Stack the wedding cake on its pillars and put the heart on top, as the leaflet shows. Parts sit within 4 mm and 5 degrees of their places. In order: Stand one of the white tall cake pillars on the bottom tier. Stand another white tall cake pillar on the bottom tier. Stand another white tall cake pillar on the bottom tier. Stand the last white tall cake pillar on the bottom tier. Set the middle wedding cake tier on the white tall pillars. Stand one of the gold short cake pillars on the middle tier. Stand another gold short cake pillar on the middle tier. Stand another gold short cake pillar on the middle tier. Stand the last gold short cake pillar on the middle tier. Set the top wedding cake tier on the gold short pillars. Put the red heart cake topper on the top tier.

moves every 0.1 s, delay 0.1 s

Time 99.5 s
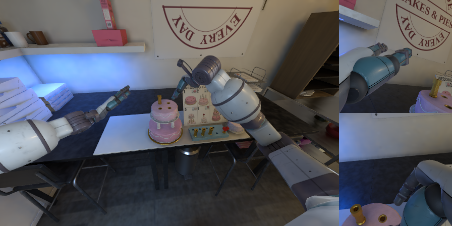C537 R512576396447584514525500597026t521525653i522590655m508554593e616601318 L444594385581548533508546412058t588391607i546319614m508307622e346564247 E482537

R550506484500502501500
R545513486500502502500e549489456
R540517489500503503500e546486455
R535520491501504503500e537491457
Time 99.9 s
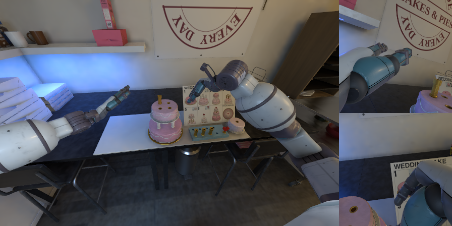C537 R535580388446583516527499596027t521525653i522590655m508554593e641596297 L444594385581548533508546412058t588391607i546319614m508307622e346564247 E482537

R530522493501504503500e522509460
R527525493501505503500e503533462
R528526494501505504500e488552460
R532531493502506504500e487552453
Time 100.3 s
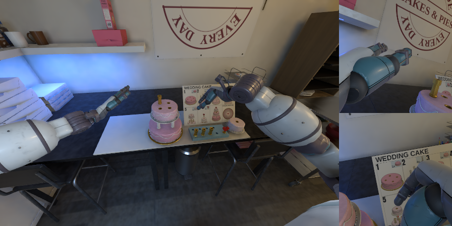C537 R546587386443580520532499595027t521525653i522590655m508554593e646601284 L444594385581548533508546412058t588391607i546319614m508307622e346564247 E482537

R536534492502507505500e492542447
R539535490502508505500e494534444
R540537490502508505500
R540538490502508505500
